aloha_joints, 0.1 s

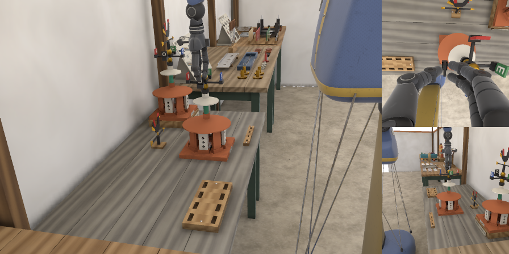R joints 115 48 -124 127 -70 4 -98, 601 -280 381, 0 -3 -100, -12 -99 3, 11, tips 0 -18 177, 15 15 178, -15 16 178. Torso joints 842. Base. Camera 326 1248 784, 19 -91 -38, -98 -18 -6
[2.011, 0.837, -2.173, 2.219, -1.217, 0.068, -1.712, 0.08, 0.000, -0.018, 0.177, 0.015, 0.015, 0.178, -0.015, 0.016, 0.178, 0.842, 0.000, 0.000, 0.000]

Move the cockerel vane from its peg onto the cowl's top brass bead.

[2.051, 0.839, -2.160, 2.218, -1.237, 0.117, -1.670, 0.20, 0.000, -0.027, 0.177, 0.015, 0.025, 0.178, -0.015, 0.025, 0.178, 0.843, 0.000, 0.000, 0.000]
